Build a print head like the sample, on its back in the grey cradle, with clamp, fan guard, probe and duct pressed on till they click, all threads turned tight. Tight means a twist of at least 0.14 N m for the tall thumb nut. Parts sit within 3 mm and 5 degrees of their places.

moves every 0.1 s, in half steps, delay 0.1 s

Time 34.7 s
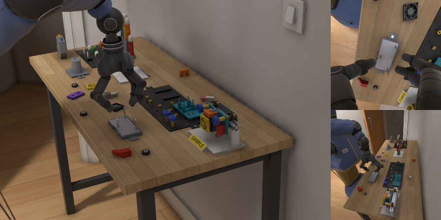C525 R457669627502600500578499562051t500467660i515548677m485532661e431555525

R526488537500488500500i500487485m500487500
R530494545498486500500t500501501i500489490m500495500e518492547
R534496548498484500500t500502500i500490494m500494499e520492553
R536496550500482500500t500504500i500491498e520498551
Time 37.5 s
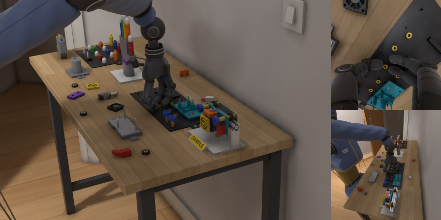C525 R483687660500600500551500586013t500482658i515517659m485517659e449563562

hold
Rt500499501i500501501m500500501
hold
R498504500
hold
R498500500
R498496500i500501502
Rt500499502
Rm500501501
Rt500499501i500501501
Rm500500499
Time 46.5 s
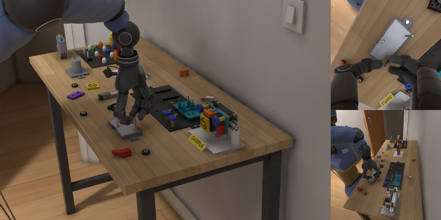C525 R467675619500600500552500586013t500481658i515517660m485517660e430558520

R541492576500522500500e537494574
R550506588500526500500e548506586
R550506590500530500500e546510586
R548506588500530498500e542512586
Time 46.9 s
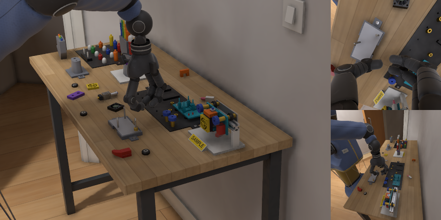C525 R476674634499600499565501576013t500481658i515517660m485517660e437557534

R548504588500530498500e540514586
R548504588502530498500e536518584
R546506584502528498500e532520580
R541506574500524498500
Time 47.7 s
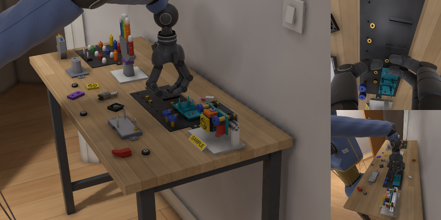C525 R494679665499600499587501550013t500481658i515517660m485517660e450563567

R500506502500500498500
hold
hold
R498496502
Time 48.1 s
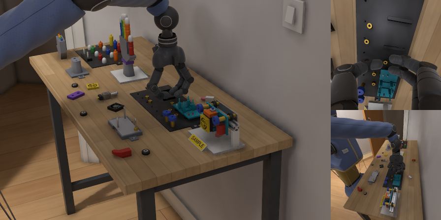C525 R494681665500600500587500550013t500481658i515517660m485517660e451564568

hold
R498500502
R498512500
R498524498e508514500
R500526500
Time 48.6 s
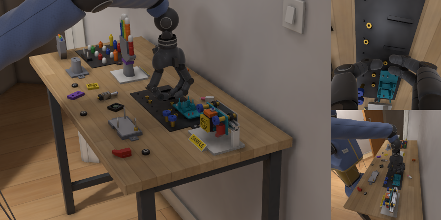C525 R494683665500600500587500550013t500481658i515517660m485517660e451565568

R498518502
R498508502
R498502500
hold
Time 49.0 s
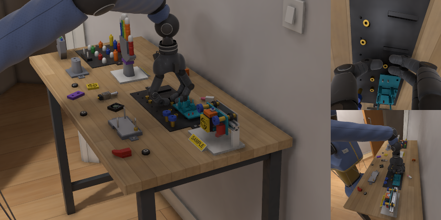C525 R494687665500600500587500550013t500481658i515517660m485517660e453567568

hold
R498498502
hold
Rt500505500i500496500m500496500
Ri500495500m500495500
Rt500505500i500495500m500495500
R498498502t500504500i500495500m500495500
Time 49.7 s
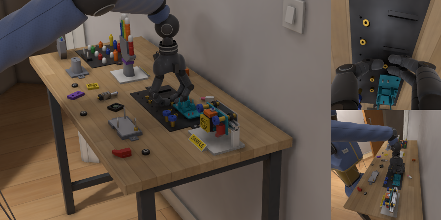C525 R494687665500600500587500550005t500485658i515513660m485514660e453567568

Rt500499500i500495500m500499500
Rt500499500i500498500
Rt500501498i500500499m500498498
Rm500498499
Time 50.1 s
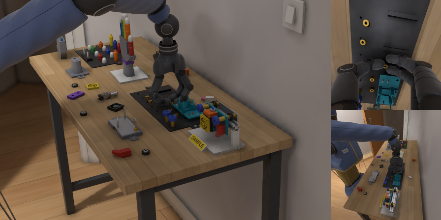C525 R494687665500600500587500550003t500485659i515509660m485512661e453567568

Rt500503499i500500499m500498499
hold
hold
Rt500502499m500497499
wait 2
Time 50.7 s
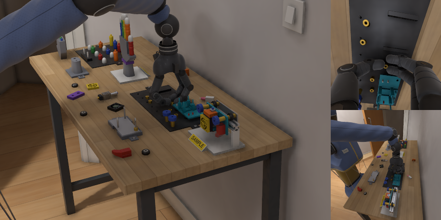C525 R494687665500600500587500550002t500486658i515509659m485513661e453567568

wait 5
R498496502
R498492502
R498490502
R498490500
R498492500
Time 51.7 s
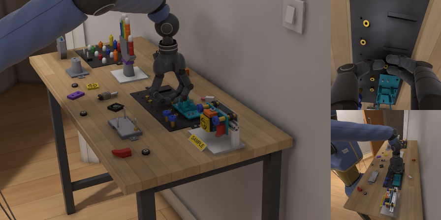C525 R494686665500600500587500550002t500486658i515509659m485513661e452567568

hold
hold
hold
R498482502
R494464500
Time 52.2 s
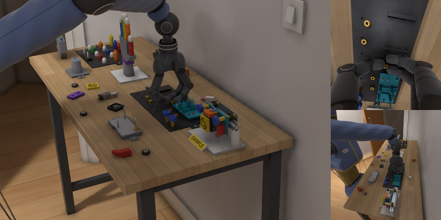C525 R494685665500600500587500550002t500486658i515509659m485513661e452567568

R486446493e482472489
R475438485500498500500e477466479
R451442470500494500500e474468459
R432456457500490500500e473474441
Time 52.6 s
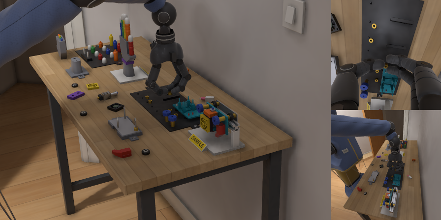C525 R490674662500600500586500551002t500486658i515509659m485513661e447559562

R420476446500488500500e473484433
R412492444498488502500e477492429
R412498444498488502500e477496431
R416500446500488502500e477498433
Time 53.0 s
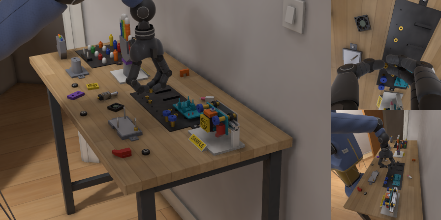C525 R473670651501600500581499558002t500486658i515509659m485513661e440555547

R424500452500490502500
R436500461498492502500
R457510474
R475516485
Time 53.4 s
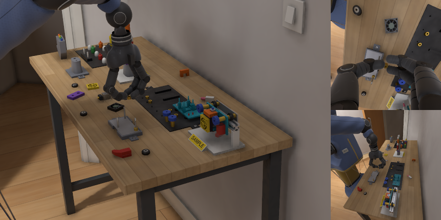C525 R460670641501600500577499563002t500486658i515509659m485513661e437555537

R488512493
R496504500500498502500
R498500502
hold
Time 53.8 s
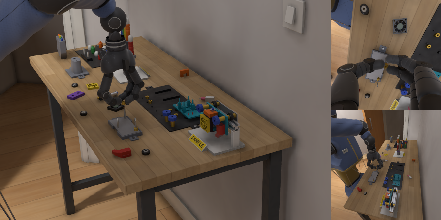C525 R457673639500600500577500564002t500486658i515509659m485513661e437557535

hold
R498500500
R500504500
R500504500
R498504502
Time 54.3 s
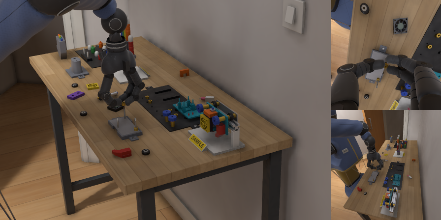C525 R457674639500600500577500564002t500486658i515509659m485513661e438557535

R496504502
R498504502
R498506500e500502498
R498508500
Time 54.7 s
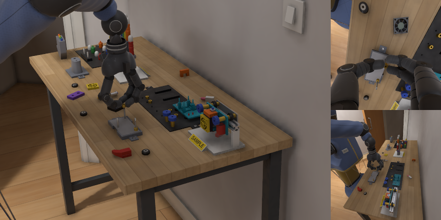C525 R457675639500600500577500564002t500486658i515509659m485513661e438558536

R498510502
R498514502
R498518502
R498518502
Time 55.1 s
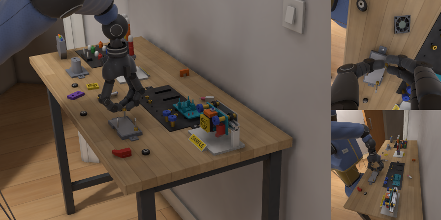C525 R457678639500600500577500564002t500486658i515509659m485513661e439559536

R498518502
R496518502
R496518502
R498514502
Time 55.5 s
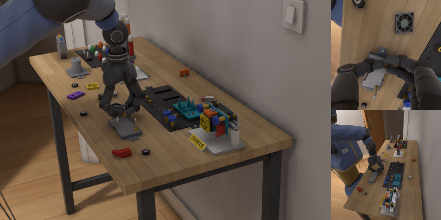C525 R457683639500600500577500564002t500486658i515509659m485513661e441561536

R498508500
hold
hold
R498498502
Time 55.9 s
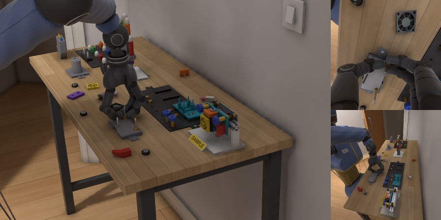C525 R457685639500600500577500564002t500486658i515509659m485513661e442563536

Rt500501500
Rm500499500
Rt500499500i500501500m500501500
Rt500498500i500503500m500503500
Rt500496500i500504500m500504500
Rt500495500i500505500m500505500
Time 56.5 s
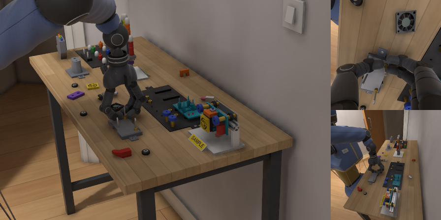C525 R457685639500600500577500564005t500485659i515511659m485515661e442563537

Rt500497500i500505500m500503500
Rm500502500
R498494502
R498476502e490488496
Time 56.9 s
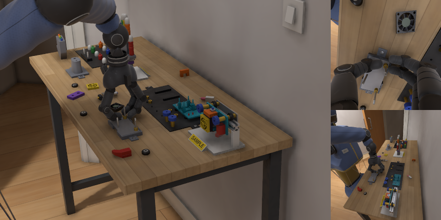C525 R457685639500600500577500564013t500481659i515516659m485518661e442563537

R498456502e482478493
R498442502500498500500i500501501e478472491
R500438504500492500500m500499500
R505450512500470500500
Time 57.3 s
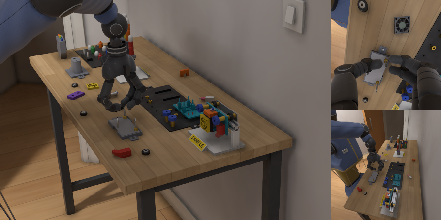C525 R457675639500600500576500565014t500481659i515517660m485518661e439558536

R509470520498448500500
R513486525498436500500e497482528
R513494527500432500500e499486526
R511496527500432498500e503490524
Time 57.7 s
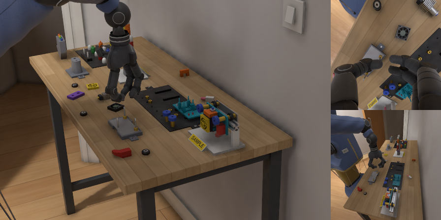C525 R460670644500600500539500592014t500481659i515517660m485517661e436552541

R511498525500432498500e503492526
R513498525500432500500e503492526
R513498527500432500500e503492526
R511496527500434498500e501490526
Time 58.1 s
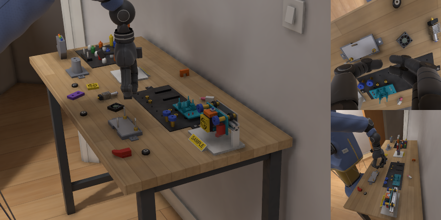C525 R462670648500600500494500600014t500481659i515517660m485517661e436550546

R511496525500434498500e501492528
R511498525500432500500e501492528
R513498525500432500500e501490528
R513496525500432498500e499490530
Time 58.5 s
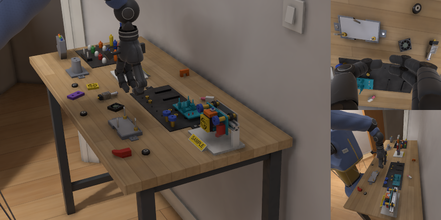C525 R465670654500600500446500584014t500481659i515517660m485517661e436548552

R511496525500432498500e499490530
R511498527500432500500e499490532
R513498527500432500500e499490532
R513500525500434498500e497490532
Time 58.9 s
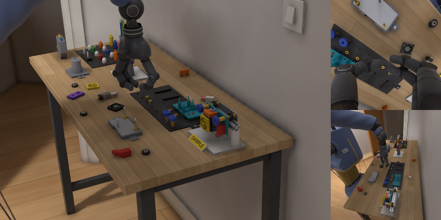C525 R468670659499600500411500546014t500481659i515517660m485517661e435544559

R513498525500434498500e497490530
R511500525500432500500e497492532
R511502525500432500500e497492532
R511506525500432498500e498494534
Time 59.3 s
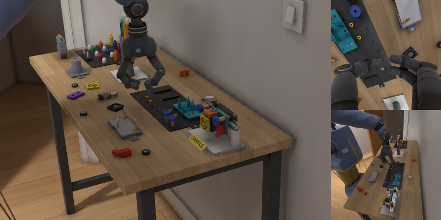C525 R472671664499600500400499497014t500481659i515517660m485517661e434542567

R511512523500436498500e500496534
R511524525500448500500e511508533
R511534523500462500500e529530521
R507536516500480498500e540546504
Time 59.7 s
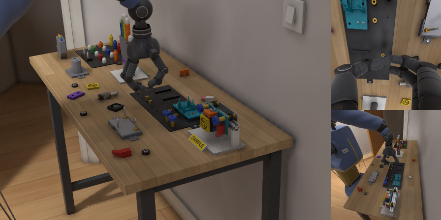C525 R474675669500600499411499455014t500481659i515517660m485517661e434540575

R502532508
R500518502
R498504502
hold
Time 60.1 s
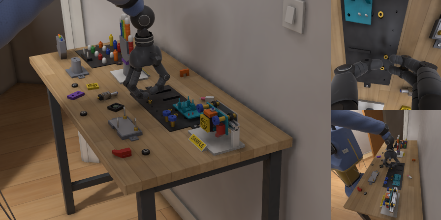C525 R475681671500600499413500450014t500481659i515517660m485517661e440547576

R498498502
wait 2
R498512500
R498524500
R498526500
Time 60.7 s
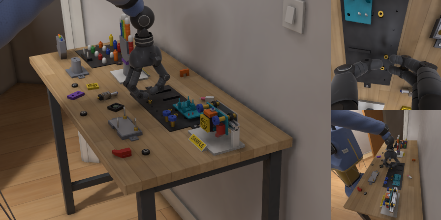C525 R475682671501600500413500450014t500481659i515517660m485517661e440548576

R496518500
R496510500
R498504502
hold
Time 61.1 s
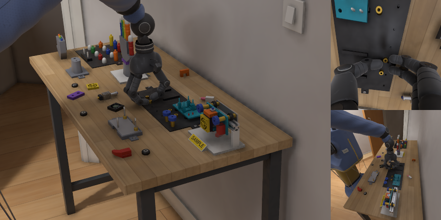C525 R475687671500600499413500450014t500481659i515517660m485517661e442551576

hold
Rt500504500i500496500m500495500
Rt500505500i500495500
R498498502500500500500t500505500i500495500m500495500
Rt500504500i500495500m500495500
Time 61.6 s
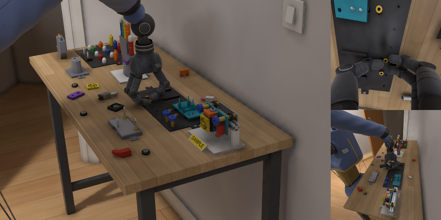C525 R475687671500600500413500450006t500485659i515514660m485513660e442551576

Rt500499500i500500499m500495500
R498498500t500500499i500499499m500500499
Rt500501498i500498499m500500499
Rt500502499
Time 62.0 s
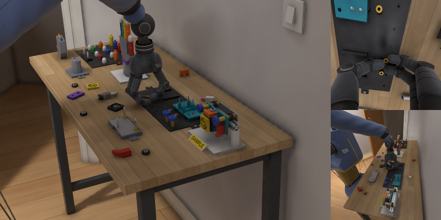C525 R475687671500600500413500450003t500485658i515513660m485510660e442551576

hold
hold
R498496502
R498494502
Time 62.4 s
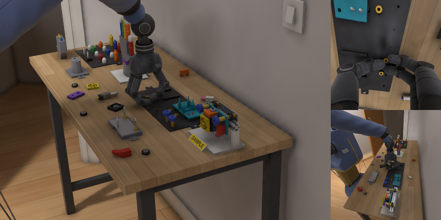C525 R475687671500600500413500450003t500486658i515513660m485510659e442551576

R498492502
R498492502
R498492500
R498492500
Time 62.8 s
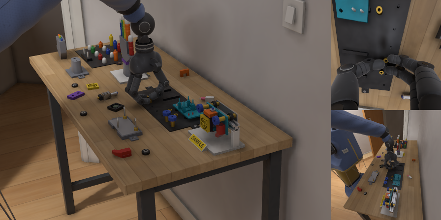C525 R475686671500600500413500450003t500486658i515513660m485510659e442550576

hold
hold
hold
R498482502
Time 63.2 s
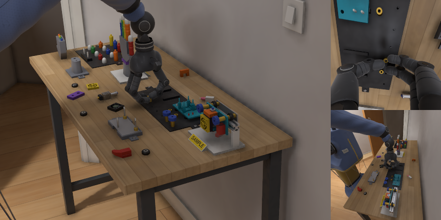C525 R475685671500600500413500450003t500486658i515513660m485510659e442550576

R496464500
R492448492e479474487
R489440481e473468477
R478440461e470470453
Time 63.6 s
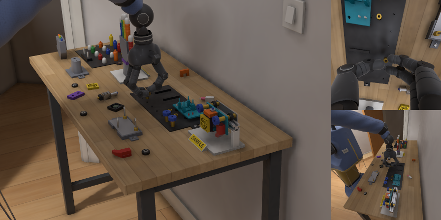C525 R474676668501600500413500450003t500486658i515513660m485510659e437544572

R467452438e469476433
R460472420e470484419
R454488414e472492413
R454496412e474498413
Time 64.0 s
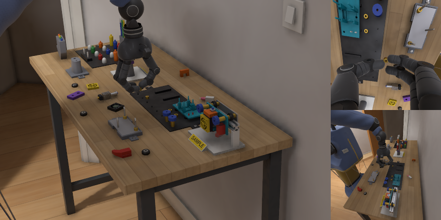C525 R467669654501600500413501450003t500486658i515513660m485510659e431540560

R454498414e486518403
R454498416e493534398
R456500416
R463508430
